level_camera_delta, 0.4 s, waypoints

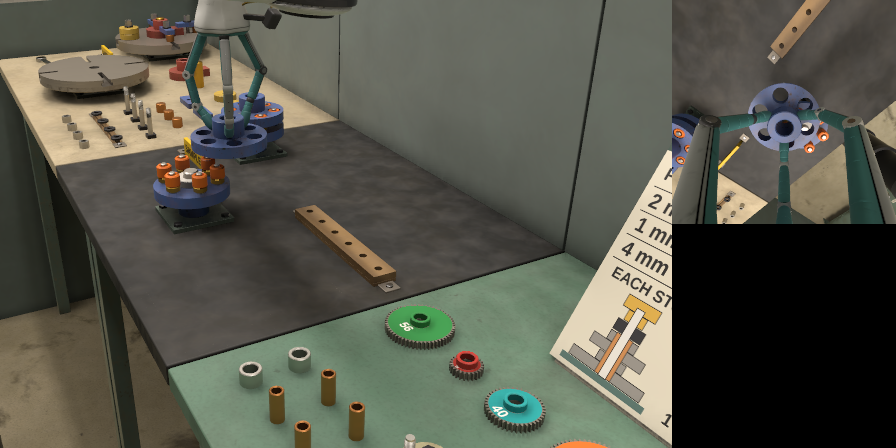R -166 378 1123, 0 100 0, -75 0 -66, 41, tips 0 -27 198, 24 14 199, -23 13 198. Base. Camera 524, 0 44 90, 100 -1 0

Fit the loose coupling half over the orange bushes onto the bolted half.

R439508473500475500518t500549478i440464460m559464461
